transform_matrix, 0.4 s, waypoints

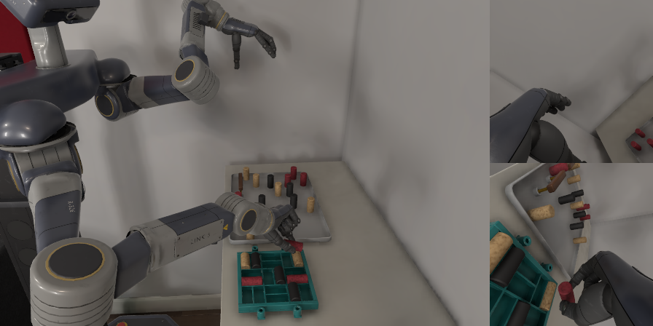R 553 -135 933, 59 -3 -81, 14 99 6, 8, tips 15 32 125, 15 64 125, 7 45 65, -10 42 58, -21 41 53. L 490 303 1288, 31 8 -95, -95 12 -30, 96, tips 15 12 123, 21 -106 124, 4 -106 125, -13 -107 122, -28 -104 102. Base. Camera 441 -769 1471, 1 89 -45, 100 -2 -2
right matrix: -0.795 0.142 0.590 0.553 0.152 0.988 -0.033 -0.135 -0.587 0.064 -0.807 0.933; gripper: 0.008; thumb: 0.015 0.032 0.125; index: 0.015 0.064 0.125; middle: 0.007 0.045 0.065; ring: -0.010 0.042 0.058; little: -0.021 0.041 0.053
left matrix: -0.093 -0.946 0.310 0.490 -0.989 0.125 0.084 0.303 -0.118 -0.299 -0.947 1.288; gripper: 0.096; thumb: 0.015 0.012 0.123; index: 0.021 -0.106 0.124; middle: 0.004 -0.106 0.125; ring: -0.013 -0.107 0.122; little: -0.028 -0.104 0.102
base: 0.000 0.000 0.000

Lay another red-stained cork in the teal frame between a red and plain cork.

right matrix: -0.710 -0.016 0.704 0.553 -0.068 0.997 -0.046 -0.168 -0.701 -0.080 -0.709 0.920; gripper: 0.000; thumb: 0.015 0.040 0.123; index: 0.016 0.056 0.123; ring: -0.010 0.041 0.058; little: -0.021 0.041 0.052
left matrix: -0.093 -0.946 0.310 0.490 -0.989 0.124 0.084 0.303 -0.118 -0.299 -0.947 1.288
